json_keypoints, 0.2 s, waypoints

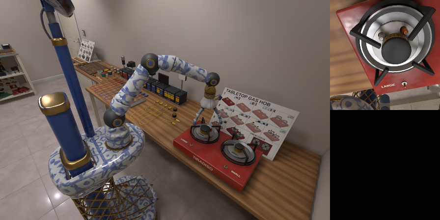R 529 -236 158, 3 -1 -100, -59 -80 -1, 142, tips 0 -91 142, 77 45 143, -77 44 143. Base. Camera -139 -696 731, 51 66 -56, 80 -60 1
{"arm": {"points": [526.0, -235.0, 278.4, 577.3, -170.6, 159.3, 481.2, -301.0, 157.6], "thumb": [0.0, -91.2, 142.1], "index": [76.9, 44.5, 143.1], "middle": [-76.9, 44.3, 143.1]}, "base": [0.0, 0.0, 0.000]}

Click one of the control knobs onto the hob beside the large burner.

{"arm": {"points": [525.4, -232.9, 279.2, 575.5, -167.6, 160.0, 481.7, -299.7, 158.4], "thumb": [0.0, -83.2, 146.1], "index": [72.9, 42.5, 145.1], "middle": [-72.9, 42.3, 145.1]}, "base": [0.0, -0.1, 0.000]}
